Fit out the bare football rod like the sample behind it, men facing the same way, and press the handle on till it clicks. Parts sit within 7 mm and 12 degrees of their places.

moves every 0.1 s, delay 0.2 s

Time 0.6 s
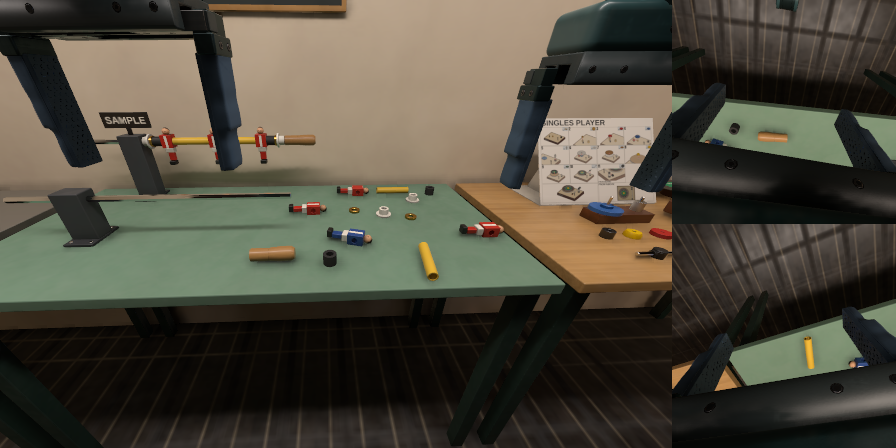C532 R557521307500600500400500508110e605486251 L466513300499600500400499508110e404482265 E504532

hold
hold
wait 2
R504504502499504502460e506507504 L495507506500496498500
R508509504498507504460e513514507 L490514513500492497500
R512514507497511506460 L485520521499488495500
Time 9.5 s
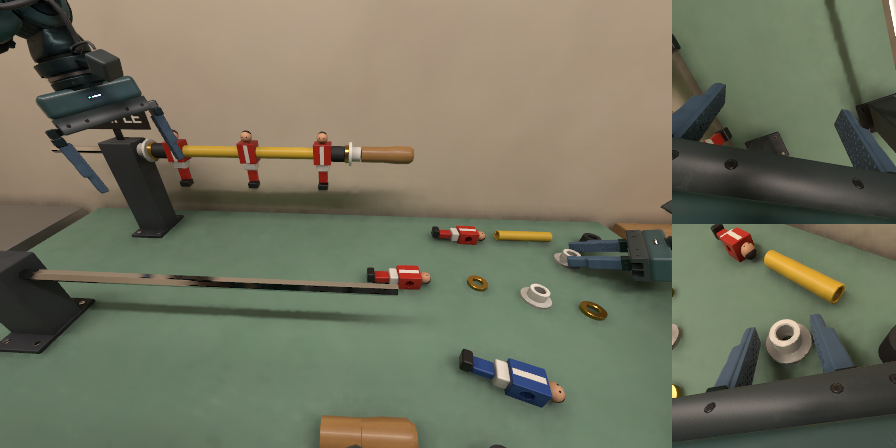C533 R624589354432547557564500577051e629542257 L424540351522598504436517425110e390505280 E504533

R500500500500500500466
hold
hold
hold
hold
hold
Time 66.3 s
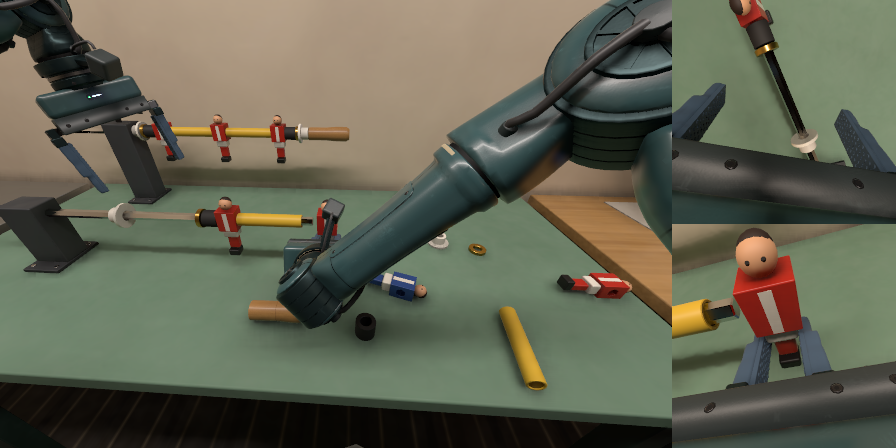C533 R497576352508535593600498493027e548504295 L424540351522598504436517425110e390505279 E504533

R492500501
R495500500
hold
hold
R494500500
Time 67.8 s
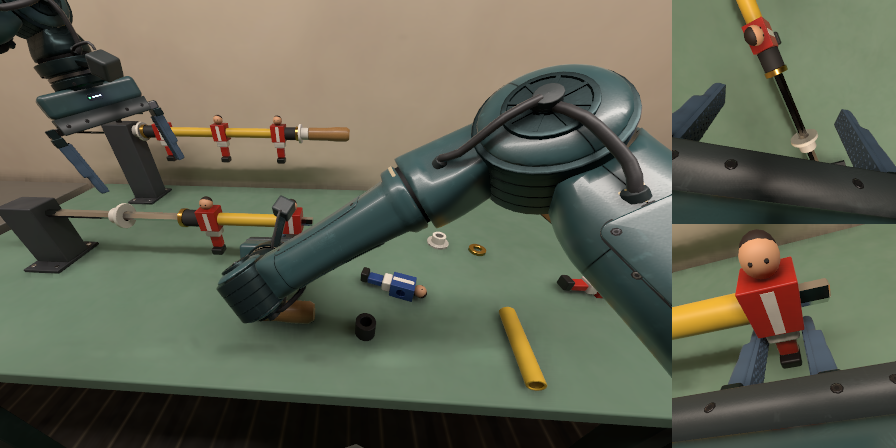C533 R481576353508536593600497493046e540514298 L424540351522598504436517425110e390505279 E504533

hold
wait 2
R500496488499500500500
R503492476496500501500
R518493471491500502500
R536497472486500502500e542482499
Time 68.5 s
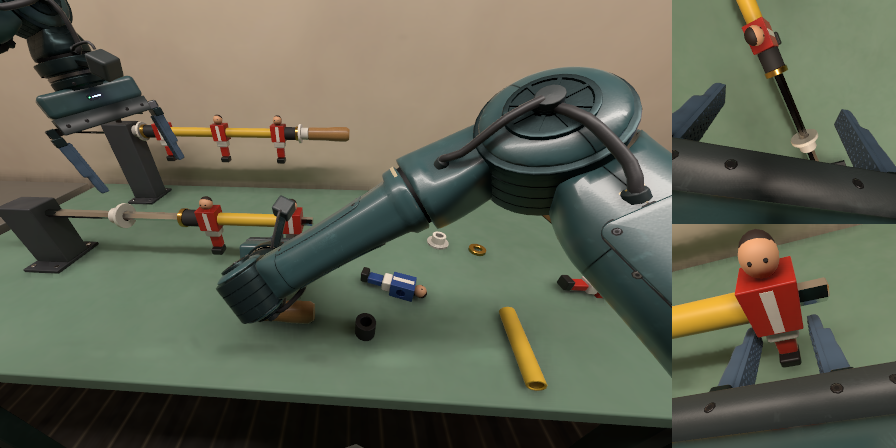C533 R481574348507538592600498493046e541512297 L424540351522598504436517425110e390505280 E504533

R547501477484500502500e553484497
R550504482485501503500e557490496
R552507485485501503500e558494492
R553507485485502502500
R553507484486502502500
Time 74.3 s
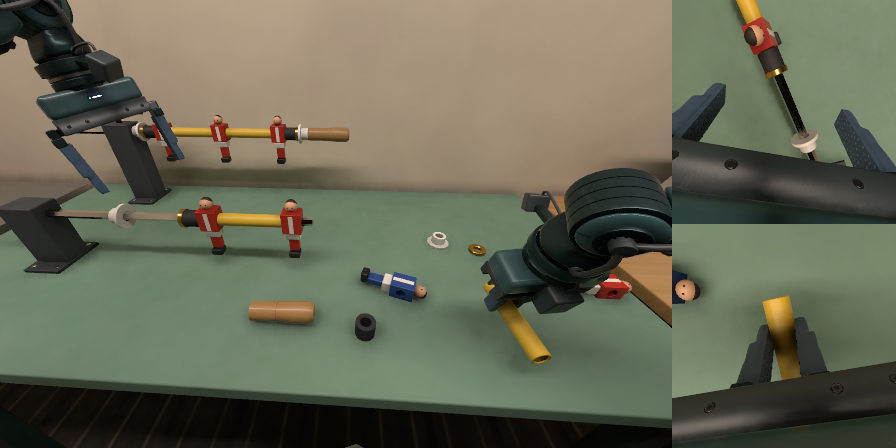C533 R561580317504594534598490515022e624518260 L424540351522598504436517425110e390505280 E504533

R474494515504483495500
R474493515504483495500e482488518
R474493515504483495500e482488517
R474493515504483496500e483491516
R474493515504482496500
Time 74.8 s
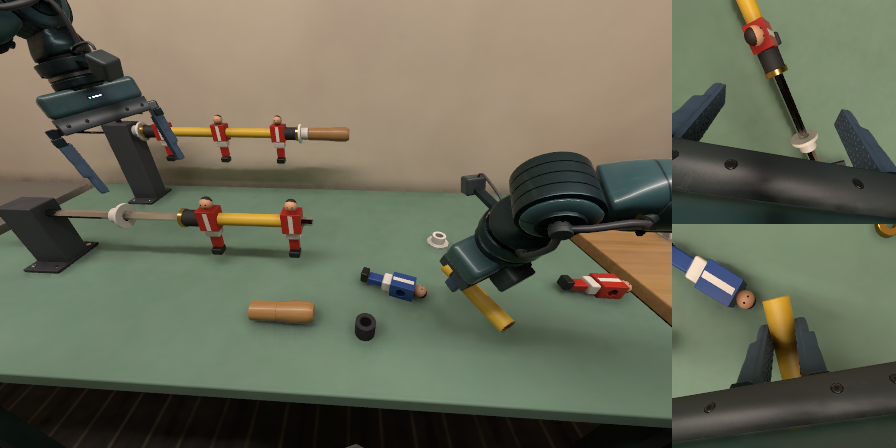C533 R548576325501591541589480542022e615512271 L424540351522598504436517425110e390505280 E504533

R475492515504482495500
R475491515504483495500
R474490514503483495500
R475490514503483495500
R475489514504482495500
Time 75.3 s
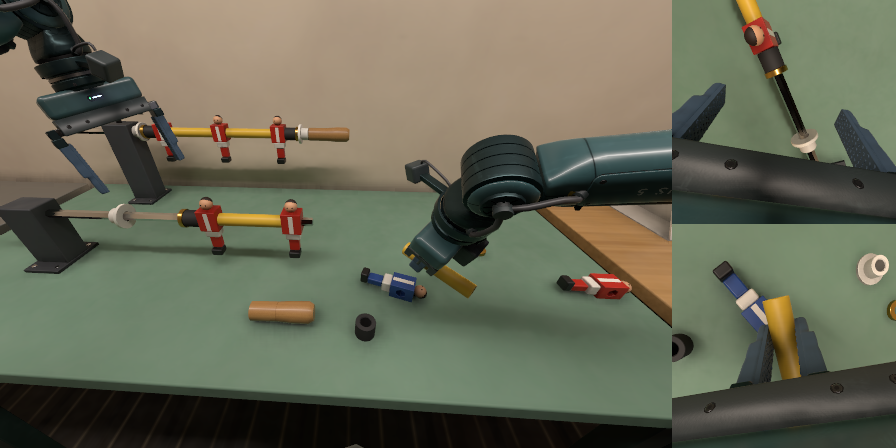C533 R534572333495589546568469566022e606509279 L424540351522598504436517425110e390505279 E504533

R475488514504482496500
R476489513504483496500e484495508
R475489513504483495500
R475489513504483495500
R474490514504483496500
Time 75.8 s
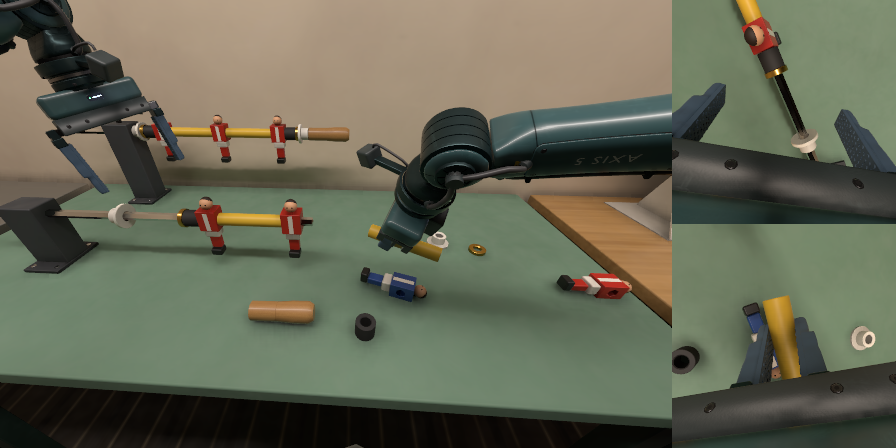C533 R521566341487586549540459582022e597506284 L424540351522598504436517425110e390505280 E504533

R472493514504483496500
R470495513504484496500
R473500510503487496500
R478502507503490497500
R488502504
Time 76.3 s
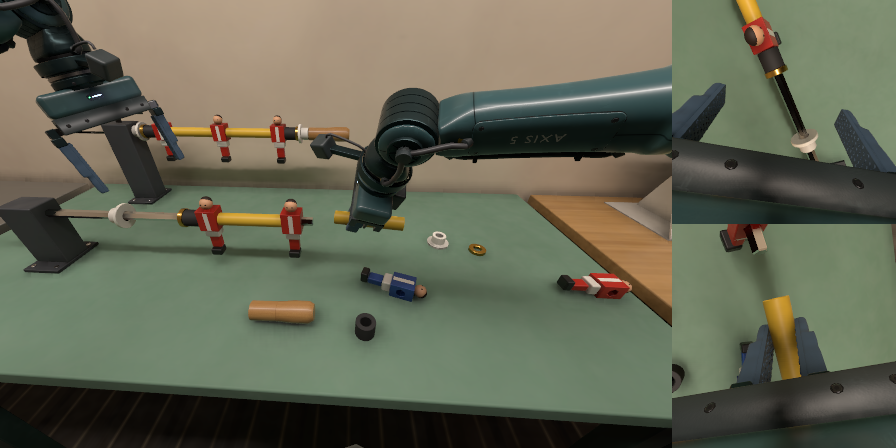C533 R506563348479584550511452587022e586507291 L424540351522598504436517425110e390505279 E504533

hold
hold
R500500500
R499501500
R496506502500499500500
R492510504500499501500
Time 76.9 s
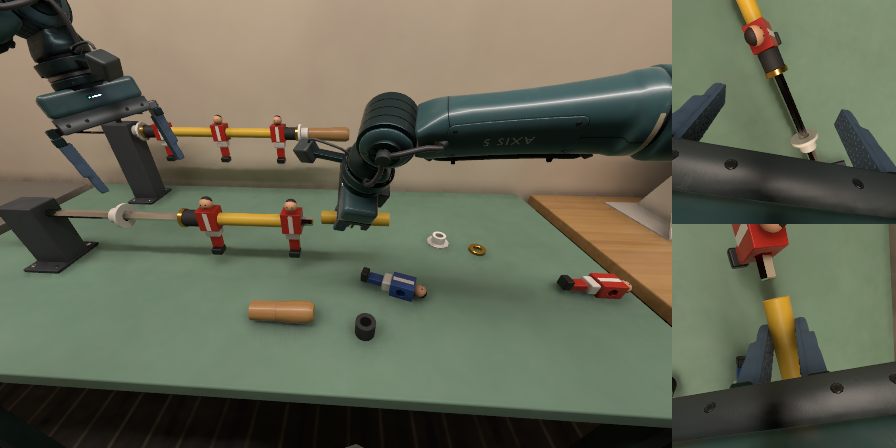C533 R502564349478584550506450586022e584508292 L424540351522598504436517425110e390505280 E504533

R491508503
R491503501
R491500500
R490500501
R488500501e487497502
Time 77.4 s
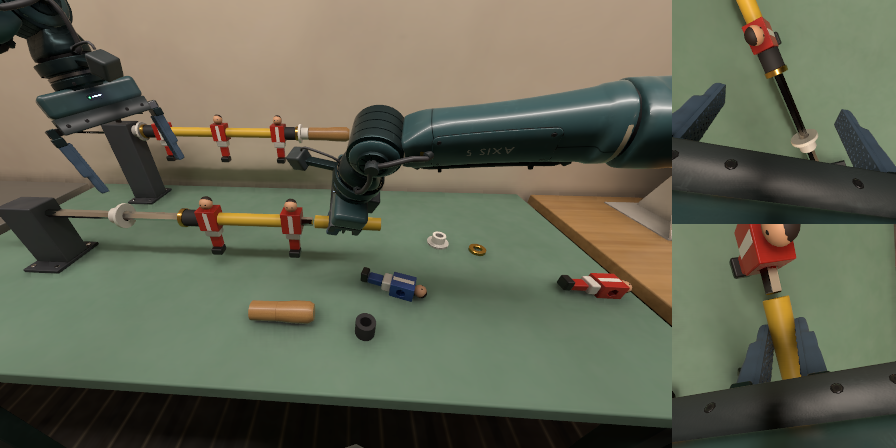C533 R498567350477583550506450586022e580509294 L424540351522598504436517425110e390505280 E504533

R484500501
R477499501
R471500502
R465500502
R462500502
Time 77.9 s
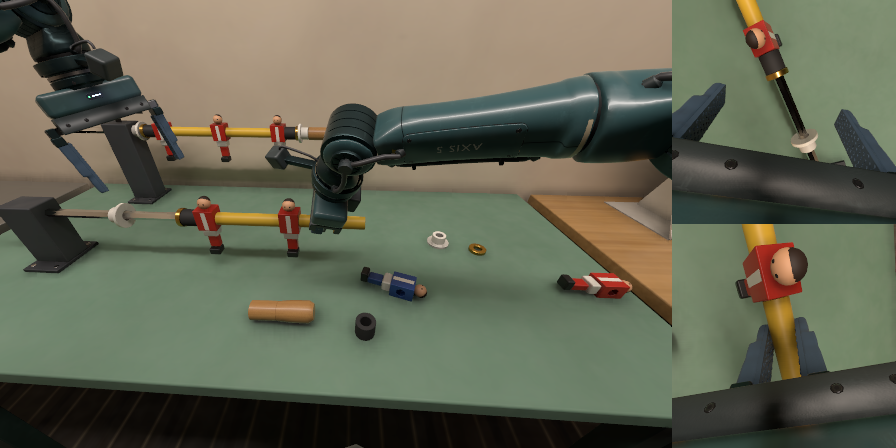C533 R489566351477583550506450586022e570509297 L424539351522598504436517425110e390505280 E504533

R461500502
R462500502
R467500502
R474500502
R485500501
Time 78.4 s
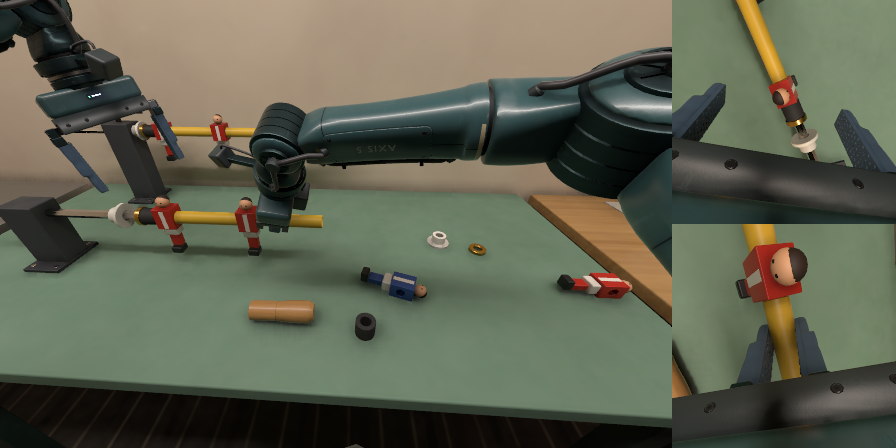C533 R467567352477584550506450586022e551512299 L424540351522598504436517425110e391505280 E504533

R493500501500500500520
R498500500
hold
hold
hold
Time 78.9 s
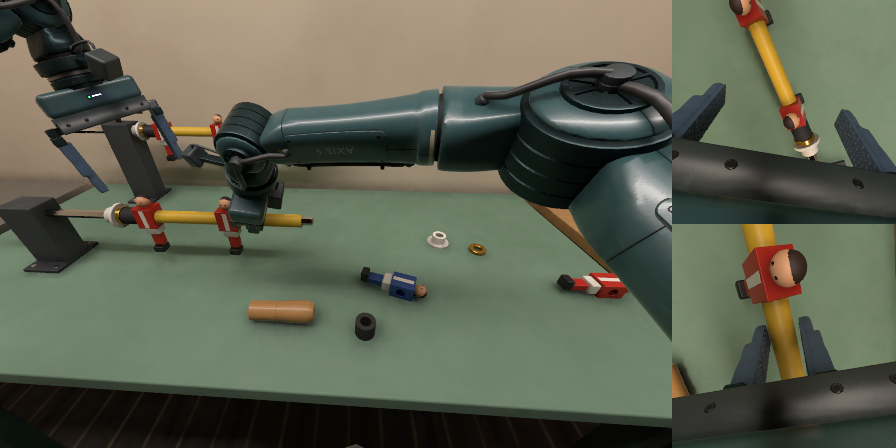C533 R463567353477584550506450586039e546513299 L424540351522598504436517425110e390505280 E504533

hold
R504490494499501501500
R510481488498503501506
R522479487496508503500
R534484488493513504500e529483494
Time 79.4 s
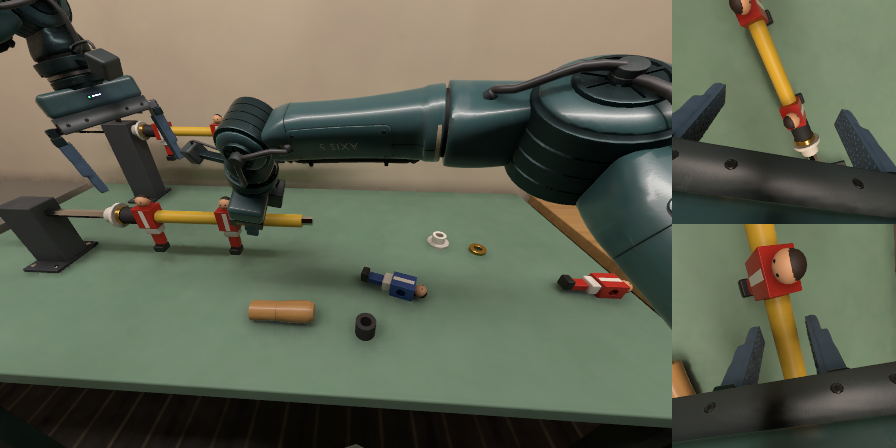C533 R465562350477584549508451587046e549510298 L424540351522598504436517425110e390505280 E504533

R543490491492516505500
R547495493492516505500
R550501495491516505500
R551503497491516505500
R552505497491516505500
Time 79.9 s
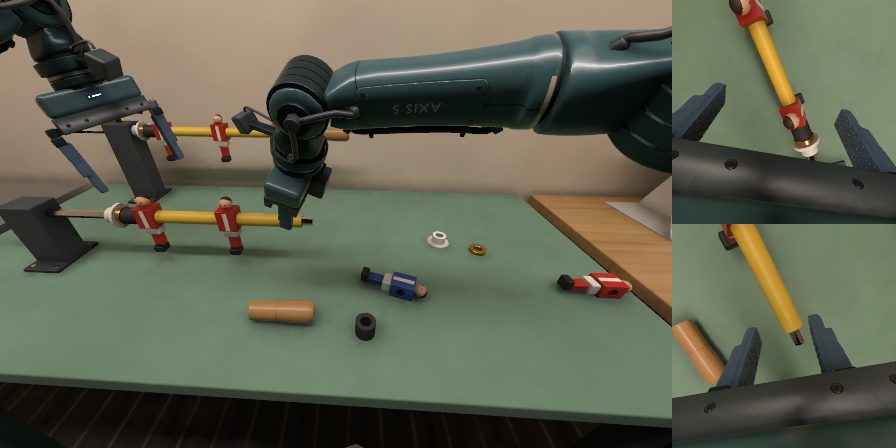C533 R488558345482588543536465587048e569505295 L424540351522598504436517425110e390505280 E504533

R552507497491516505500
R552508498492516505500
R551508498492515505500e538506486
R551508498491515505500e536506484
R551508498491516505500
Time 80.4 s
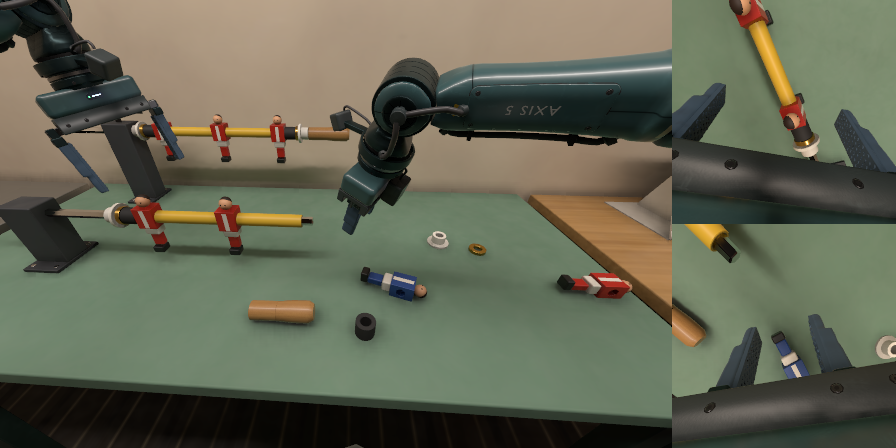C533 R519562343484593533566485574048e591508289 L424540351522598504436517425110e390505280 E504533

R550509497492516505500
R550509497492515505500
R551508497491515505500
R551508497491516505500
R551507497492516504500e525510478
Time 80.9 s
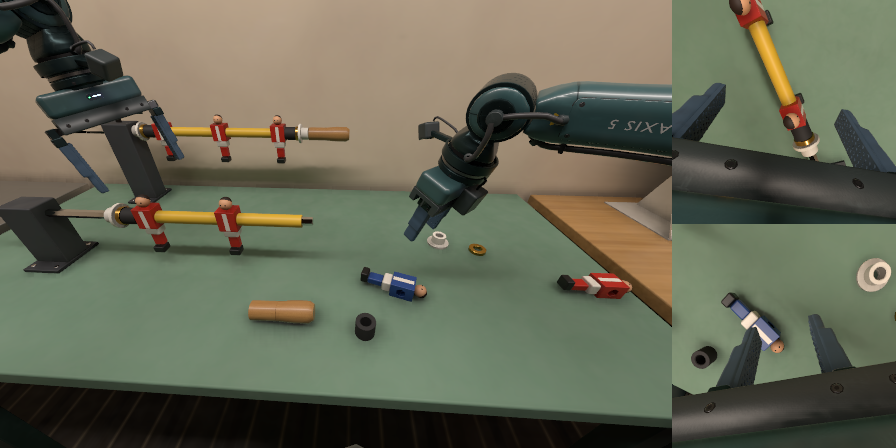C533 R543566342483596524584502555048e610514278 L424540351522598504436517425110e390505280 E504533

R551507497492516504500e522509478
R551506496492515505500e520510478
R551506495492515505500
R551505495492516505500
R551505495491516505500
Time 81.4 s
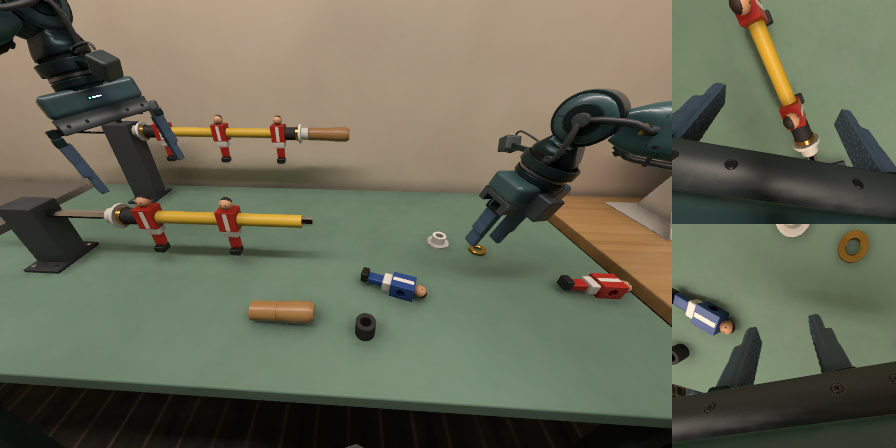C533 R574570339479597514596518523048e622521266 L424540351522598504436517425110e390505280 E504533

R552505494491516505500
R551505494492516505500
R550506494492516505500
R548507494492515505500
R544509494492515505500e503503495
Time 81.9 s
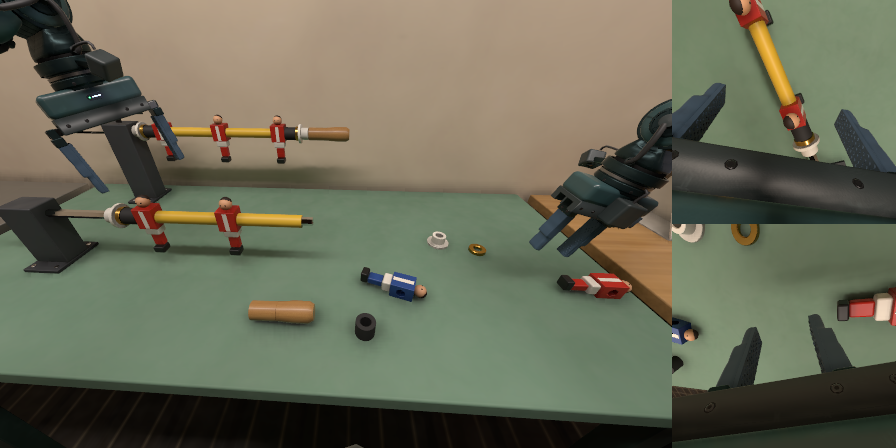C533 R599572336472596507596528493048e628527258 L424540351522598504436517425110e390505280 E504533

R540511494492515504500
R526513496494512503500
R513515498495511503500
R505511499493518502500
R501504500489528501500
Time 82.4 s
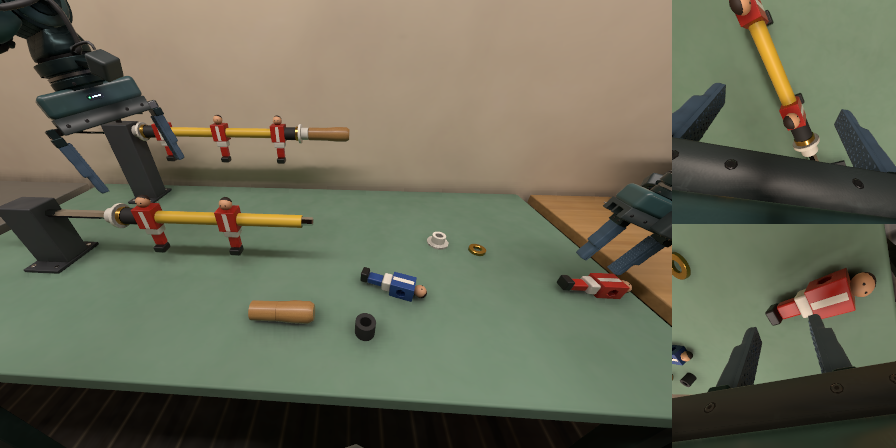C533 R616578333466594503588533466048e629529256 L424540351522598504436517425110e390505280 E504533

R500500500486538500500
R500499500484544500500
R500500500483547501500e499494500
R499500500483547502500
R499500501484542501500
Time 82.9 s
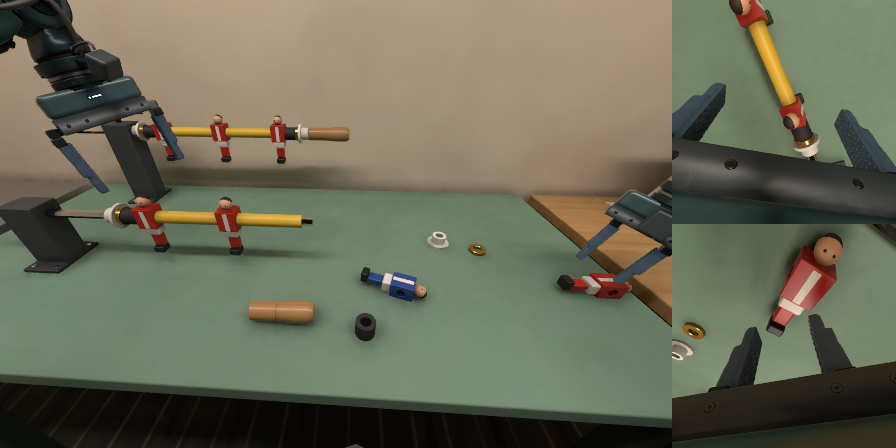C533 R617579333466594503542518411048e628528256 L424540351522598504436517425110e390505280 E504533

R500500500487534501500
R500500500493520501500
R500500500498507500500
hold
hold
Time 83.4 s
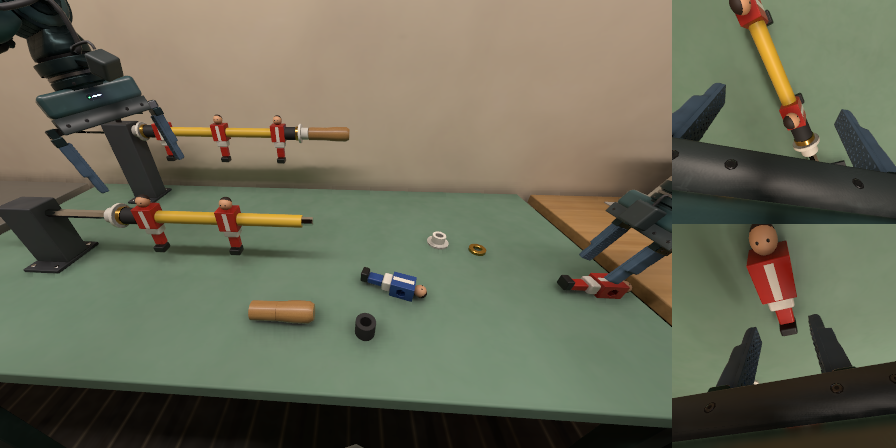C533 R617579333466594503493500400048e628527256 L424540351522598504436517425110e390505280 E504533

R498507500
R497516500
R496521500499499500500
R496522500
R496519500
